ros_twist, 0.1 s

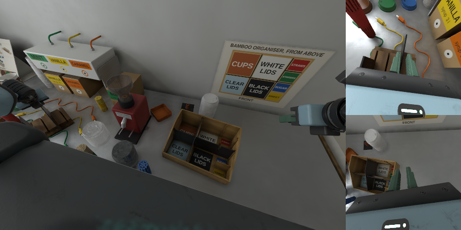R 471 -245 283, 56 14 -82, 25 -97 0, 17. L 385 848 119, 27 60 -75, 91 -41 0, 16. Base. Head 17 49. Camera 123 23 592, 63 19 -75, 29 -96 0

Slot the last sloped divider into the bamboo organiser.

right_twist: {linear: {x: 0.000, y: 0.000, z: 0.000}, angular: {x: 0.00, y: 0.00, z: 0.00}}
right_gripper: {position: 0.017}
left_twist: {linear: {x: 0.000, y: -0.002, z: -0.039}, angular: {x: 0.00, y: 0.00, z: 0.00}}
left_gripper: {position: 0.016}
cmd_vel: {linear: {x: 0.000, y: 0.000}, angular: {z: 0.00}}
head: {pan: 0.00, tilt: 0.00}
